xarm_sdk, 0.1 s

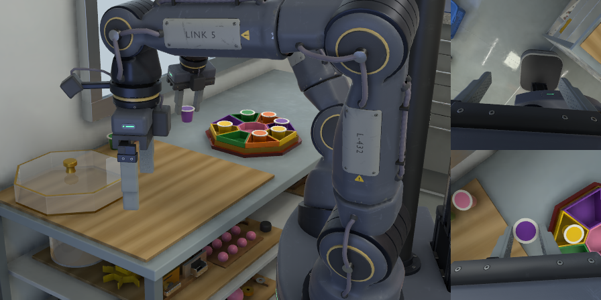R 415 -585 100, 14 -22 -97, -84 -54 0, 40. L 385 198 265, 0 0 -100, 0 -100 0, 110. Base. Camera 202 1103 705, 6 -92 -39, -100 -7 2
right.set_servo_cartesian([414.6, -584.7, 99.7, 179.8, -15.0, -57.4])
right.set_gripper_position(308)
left.set_servo_cartesian([385.4, 198.5, 265.1, -180.0, 0.1, 0.0])
left.set_gripper_position(850)
base.move(0.0, 0.0, 0.0)

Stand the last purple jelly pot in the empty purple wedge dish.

right.set_servo_cartesian([365.1, -627.2, 99.6, 179.8, -14.9, -57.0])
right.set_gripper_position(271)
left.set_servo_cartesian([385.5, 198.6, 265.0, -180.0, 0.1, 0.0])
base.move(0.0, -0.1, 0.0)
